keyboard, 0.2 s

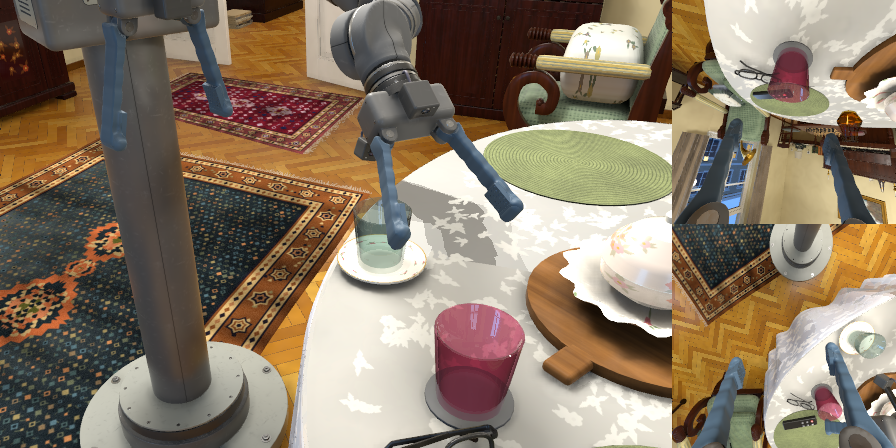R -184 231 636, 0 100 0, 67 0 74, 124. L 125 309 549, 34 57 -75, 91 0 41, 124. Camera 1271, 0 50 87, 100 0 0

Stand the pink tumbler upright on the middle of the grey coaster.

L> a1 r7 w3
